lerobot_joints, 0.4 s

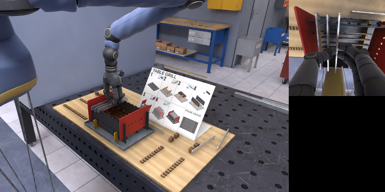R joints 93 47 -124 126 -63 -16 -85, 538 -253 167, 0 0 -100, -35 -94 0, 0, tips 0 -11 176, 15 10 178, -15 10 178. Torso joints 891. Base. Camera -388 -810 725, 83 34 -44, 38 -92 2
{"j1.pos": 93.2, "j2.pos": 47.0, "j3.pos": -123.7, "j4.pos": 126.2, "j5.pos": -62.8, "j6.pos": -16.3, "j7.pos": -85.0, "grip.pos": 0, "thumb_x.pos": 0.0, "thumb_y.pos": -11.3, "thumb_z.pos": 176.1, "index_x.pos": 15.2, "index_y.pos": 10.3, "index_z.pos": 177.8, "middle_x.pos": -15.2, "middle_y.pos": 10.4, "middle_z.pos": 177.6, "t1.pos": 891.2, "forward.pos": 0.0, "left.pos": 0.0, "turn_left.pos": 0.0}

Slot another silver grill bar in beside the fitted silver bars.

{"j1.pos": 92.3, "j2.pos": 46.9, "j3.pos": -123.8, "j4.pos": 125.7, "j5.pos": -62.3, "j6.pos": -16.9, "j7.pos": -85.5, "grip.pos": 0, "thumb_x.pos": 0.0, "thumb_y.pos": -0.4, "thumb_z.pos": 171.1, "index_x.pos": 15.2, "index_y.pos": 2.1, "index_z.pos": 174.6, "middle_x.pos": -15.2, "middle_y.pos": 2.2, "middle_z.pos": 174.5, "t1.pos": 891.3, "forward.pos": 0.0, "left.pos": 0.0, "turn_left.pos": 0.0}
